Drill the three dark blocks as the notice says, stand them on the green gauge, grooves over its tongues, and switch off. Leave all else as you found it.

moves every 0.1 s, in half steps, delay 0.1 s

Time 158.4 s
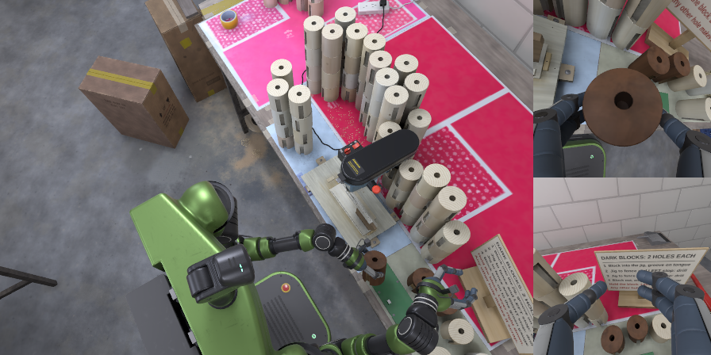C565 R605793292585542531534500406040t500471645i512528646m488528646e516840243 L556860316564577496539463415075t500546645i512454646m488454646e428843331

L577504390535530492500
L575506391535528492500
L575506391532526492500
L574508393529524492500
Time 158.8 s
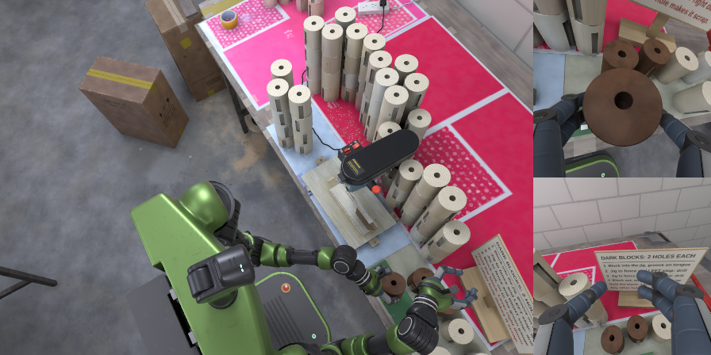C565 R606793292585542531534500406040t500471645i512528646m488528646e516840243 L570862298567574501522481404075t500546645i512454646m488454646e443843331

L572508396523522493500
L567510402519520495500
L556508419517516495500
L544506438512512497500
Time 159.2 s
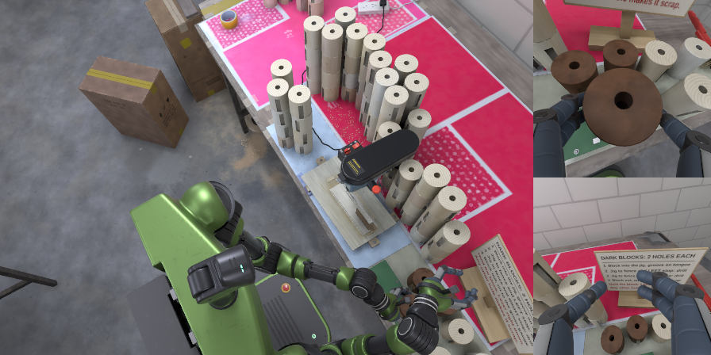C565 R606793292585542531534500406040t500471645i512528646m488528646e515840243 L582864280570572503509495400075t500546645i512454646m488454646e459840324

L525502461
L512498481504504498500
hold
hold
